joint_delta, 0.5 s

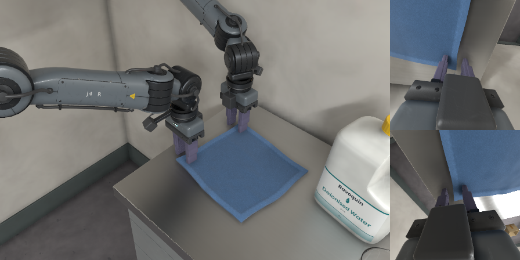R joints 8 1 -72 74 -16 -75 4, 214 100 835, 7 -1 -100, 99 -12 7, 35. L joints -30 11 2 101 -26 -65 -69, 237 283 835, 7 -1 -100, -99 12 -7, 35. Torso joints 655. Base. Camera 671 -366 1521, -50 54 -68, 73 69 2

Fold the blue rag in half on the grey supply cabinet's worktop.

R501500496494502506500500 L500504492493509507499500 B500500500
